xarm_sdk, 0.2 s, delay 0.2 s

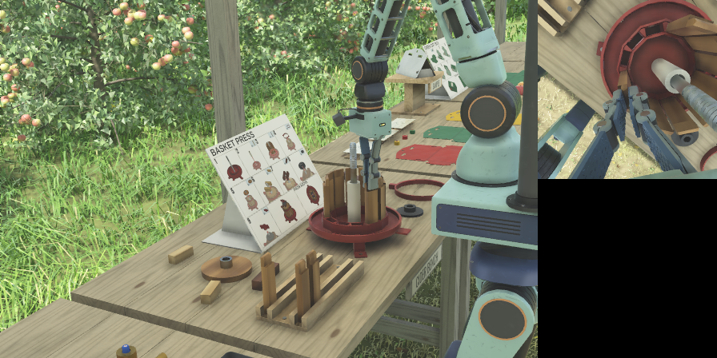R 341 -112 974, 0 0 -100, 86 -50 0, 7. Base. Camera -276 1368 1509, 50 -81 -31, -86 -51 -6
arm.set_servo_cartesian([340.9, -112.3, 973.8, 179.9, -0.3, 59.9])
arm.set_gripper_position(41)
base.move(0.0, 0.0, 0.0)

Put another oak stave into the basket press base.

arm.set_servo_cartesian([340.8, -112.3, 972.5, 179.9, -0.2, 59.8])
arm.set_gripper_position(142)
base.move(0.0, -0.1, 0.0)
